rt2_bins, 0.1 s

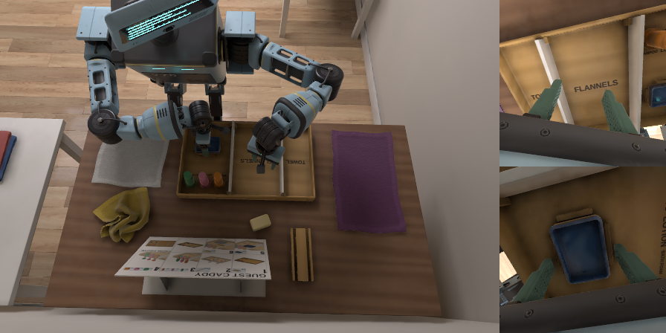R 340 118 43, 0 -1 -100, 100 1 0, 88. L 471 340 161, -1 0 -100, -42 -91 0, 60. Base. Camera 915 289 1157, -39 0 -92, -2 100 1

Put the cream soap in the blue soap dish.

0 128 127 139 128 128 127 50 134 128 126 128 128 120 116 128 128 128
